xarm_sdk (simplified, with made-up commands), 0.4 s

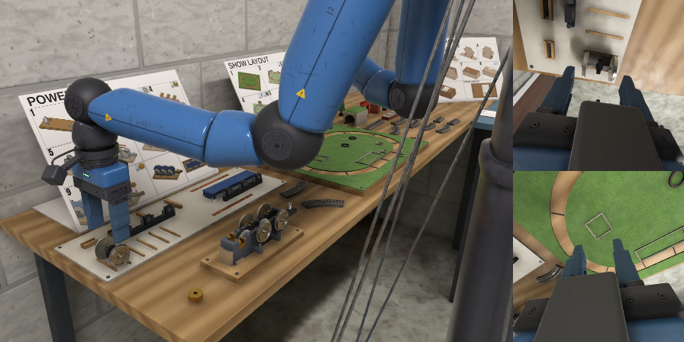R 305 -400 117, 0 0 -100, -64 -77 0, 40. L 526 234 77, 0 0 -100, -96 28 0, 64. Base. Camera 33 772 460, 34 -86 -37, -93 -37 0
right.set_servo_cartesian([305.5, -400.2, 117.2, -180.0, 0.0, -39.9])
right.set_gripper_position(359)
left.set_servo_cartesian([525.8, 233.9, 77.0, -180.0, -0.1, -106.1])
left.set_gripper_position(581)
base.move(0.0, 0.0, 0.0)

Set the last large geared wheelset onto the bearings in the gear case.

right.set_servo_cartesian([305.2, -400.3, 117.0, -180.0, 0.0, -39.9])
left.set_servo_cartesian([525.3, 233.5, 70.9, -179.8, 0.1, -106.1])
left.set_gripper_position(587)
base.move(0.0, 0.1, 0.0)
